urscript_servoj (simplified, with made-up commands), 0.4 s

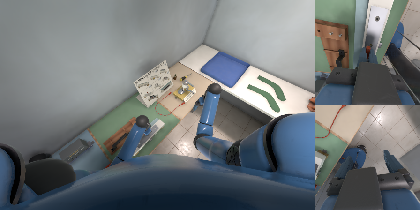R joints 24 13 101 0 -115 -24, 467 -387 969, 0 0 -100, 0 -100 0, 94. L joints -32 -8 112 -1 -104 -19, 340 59 889, 1 1 -100, -77 -64 -1, 11. Torso joints 774. Base. Camera 97 -7 1684, 51 -5 -86, -10 -100 0
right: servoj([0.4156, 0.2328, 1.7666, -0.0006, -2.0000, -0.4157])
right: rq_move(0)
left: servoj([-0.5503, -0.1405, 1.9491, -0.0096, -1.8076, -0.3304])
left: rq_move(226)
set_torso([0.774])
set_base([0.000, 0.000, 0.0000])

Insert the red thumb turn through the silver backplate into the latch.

right: servoj([0.4159, 0.2321, 1.7678, -0.0002, -2.0001, -0.4159])
left: servoj([-0.5837, -0.1489, 1.9537, -0.0020, -1.8051, -0.2947])
left: rq_move(255)
set_base([0.000, 0.000, -0.0001])
